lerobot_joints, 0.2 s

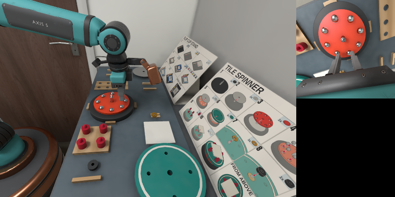R joints 28 8 92 4 77 -3, 672 -311 91, 8 4 -100, 44 89 7, 30. Base. Camera 526 -763 422, 42 69 -59, 88 -46 7
{"j1.pos": 28.3, "j2.pos": 7.5, "j3.pos": 92.0, "j4.pos": 4.2, "j5.pos": 77.3, "j6.pos": -2.6, "grip.pos": 27, "forward.pos": 0.0, "left.pos": 0.0, "turn_left.pos": 0.0}

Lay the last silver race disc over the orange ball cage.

{"j1.pos": 24.8, "j2.pos": 4.2, "j3.pos": 96.4, "j4.pos": 12.8, "j5.pos": 67.3, "j6.pos": 11.6, "grip.pos": 27, "forward.pos": 0.0, "left.pos": 0.2, "turn_left.pos": 0.0}
